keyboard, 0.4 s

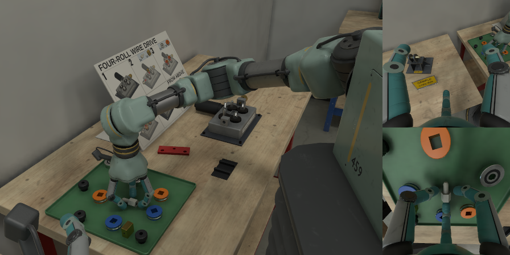R -148 603 646, 0 100 0, 81 0 59, 34, tips 0 -25 146, 22 12 146, -22 12 146. L -175 319 208, -67 47 58, 46 -35 82, 142, tips 0 82 147, 71 -41 147, -71 -41 147. Base. Camera 624, 0 51 86, 100 0 0

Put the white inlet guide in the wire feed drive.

R> f3
